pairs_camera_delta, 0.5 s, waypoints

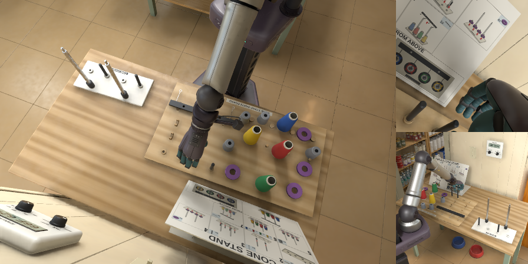R -6 86 778, -5 39 92, -38 84 -38, 28, tips 15 25 124, 21 68 125, 4 68 125, -13 69 122, -28 71 109. Base. Camera 871, 2 -34 -94

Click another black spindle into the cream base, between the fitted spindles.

position x=-1 y=+18 z=+49 rotation rx=+0.2 ry=+0.6 rz=+0.3 grip=-10 thumb thumb_x=+0 thumb_y=+5 thumb_z=+0 index index_x=+0 index_y=-5 index_z=+0 middle middle_x=+0 middle_y=-5 middle_z=+0 ring ring_x=+0 ring_y=-5 ring_z=+0 little little_x=+0 little_y=-5 little_z=+0 | base forward=+0 left=+0 turn_left=+0.0
